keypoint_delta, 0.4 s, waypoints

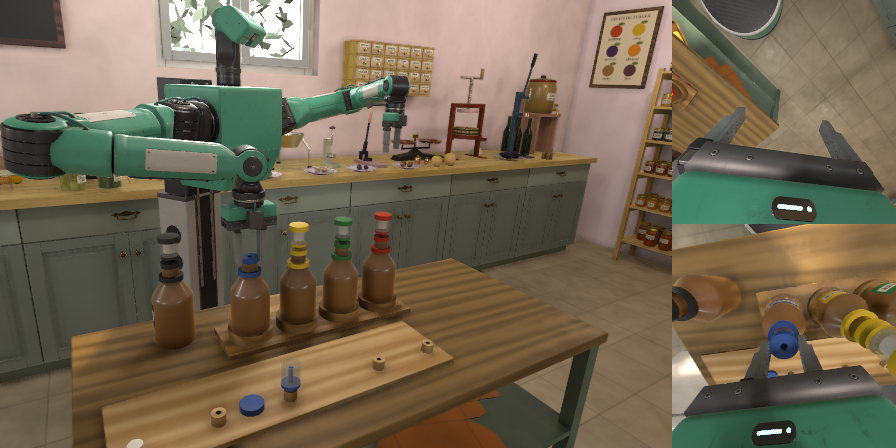R -176 369 913, 0 100 0, 85 0 53, 39. L 206 198 1582, 0 100 0, 41 0 91, 110. Base. Camera 578, 1 30 95, 100 -4 0

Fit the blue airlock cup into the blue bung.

R501500500484501491515501510 L499500500501499500501499500 B500500500
